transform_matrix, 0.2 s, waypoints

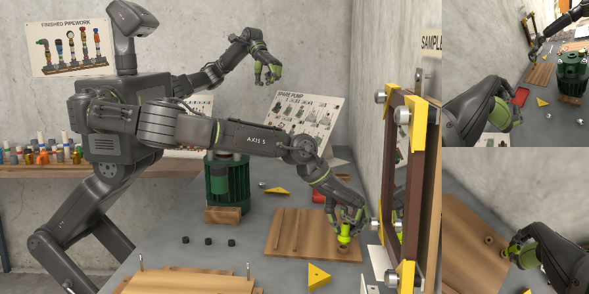R 672 -168 65, 0 0 -100, 96 26 0, 12, tips 15 34 124, 24 60 125, 5 63 126, -10 41 57, -21 41 52. L 372 297 337, 0 -26 -97, -82 55 -15, 8, tips 18 -30 106, 18 -64 108, 6 -44 74, -10 -40 66, -22 -39 60. Base. Camera 724 -1033 487, -36 90 -25, 93 36 -5
right matrix: -0.264 0.965 -0.002 0.672 0.965 0.264 0.001 -0.168 0.001 -0.002 -1.000 0.065; gripper: 0.012; thumb: 0.015 0.034 0.124; index: 0.024 0.060 0.125; middle: 0.005 0.063 0.126; ring: -0.010 0.041 0.057; little: -0.021 0.041 0.052
left matrix: -0.574 -0.819 0.001 0.372 -0.792 0.554 -0.256 0.297 0.209 -0.147 -0.967 0.337; gripper: 0.008; thumb: 0.018 -0.030 0.106; index: 0.018 -0.064 0.108; middle: 0.006 -0.044 0.074; ring: -0.010 -0.040 0.066; little: -0.022 -0.039 0.060
base: 0.000 0.000 0.000

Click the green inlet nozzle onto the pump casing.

right matrix: -0.230 0.973 -0.003 0.659 0.973 0.230 0.000 -0.160 0.001 -0.003 -1.000 0.102; gripper: 0.000; thumb: 0.018 0.060 0.113; index: 0.021 0.047 0.120; middle: 0.005 0.045 0.117
left matrix: -0.574 -0.819 0.002 0.371 -0.792 0.554 -0.256 0.297 0.208 -0.148 -0.967 0.338; gripper: 0.009; thumb: 0.018 -0.030 0.107; little: -0.021 -0.039 0.060
